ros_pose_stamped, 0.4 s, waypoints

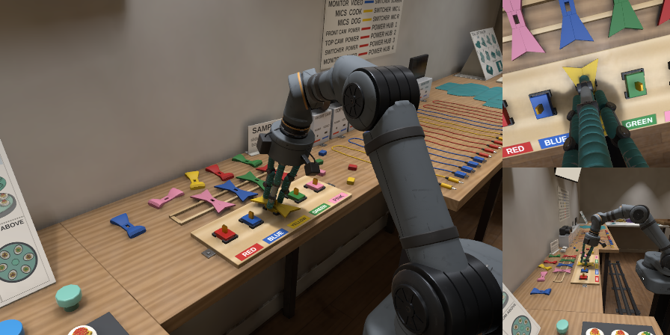R 520 -15 902, 28 0 -96, 49 -86 14, 26. Base. Camera -52 613 1383, 65 -63 -43, -69 -72 0
pose: {position: {x: 0.5199, y: -0.0148, z: 0.9017}, orientation: {x: 0.955, y: 0.263, z: 0.135, w: 0.036}}
gripper: {position: 0.0261}
base: {forward: 0.0000, left: 0.0000, turn_left: 0.000}

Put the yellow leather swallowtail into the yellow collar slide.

pose: {position: {x: 0.5198, y: -0.0148, z: 0.9019}, orientation: {x: 0.955, y: 0.263, z: 0.135, w: 0.036}}
gripper: {position: 0.0403}
base: {forward: 0.0000, left: 0.0002, turn_left: 0.000}
